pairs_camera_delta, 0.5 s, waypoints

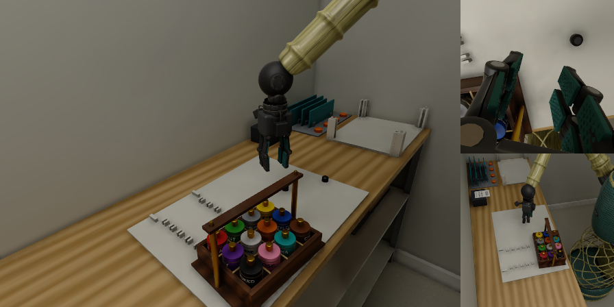R 126 21 796, 5 90 44, 97 -16 21, 44. Base. Camera 1390, -6 -89 -44

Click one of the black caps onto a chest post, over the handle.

position x=+45 y=+12 z=+66 rotation rx=-0.7 ry=-19.0 rz=-9.3 | base forward=+0 left=+0 turn_left=+0.0
